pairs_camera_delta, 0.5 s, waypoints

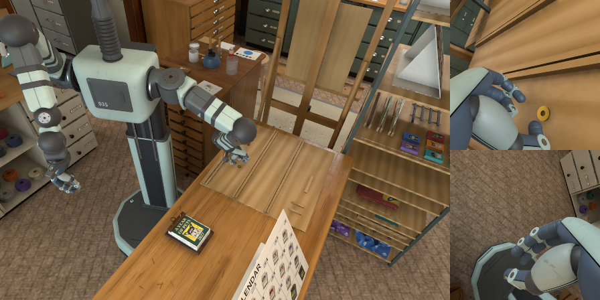R -496 127 955, 47 67 57, -87 25 42, 14, tips 12 25 105, 20 52 105, 6 52 105, -8 34 55. L 68 64 1386, -4 71 70, -95 18 -24, 18, tips 14 -18 90, 14 -60 92, 5 -36 62, -8 -34 55. Base. Camera 1048, 4 -71 -71

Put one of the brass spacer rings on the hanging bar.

R: position x=+0 y=+0 z=+0 grip=+1 middle middle_x=+0 middle_y=+0 middle_z=+0 ring ring_x=+0 ring_y=+0 ring_z=+0 | L: position x=-1 y=+21 z=+19 rotation rx=-0.4 ry=+0.5 rz=+0.4 grip=+1 thumb thumb_x=+0 thumb_y=+0 thumb_z=+0 index index_x=+0 index_y=+0 index_z=+0 middle middle_x=+0 middle_y=+0 middle_z=+0 ring ring_x=+0 ring_y=+0 ring_z=+0 | base forward=+0 left=+0 turn_left=+0.0
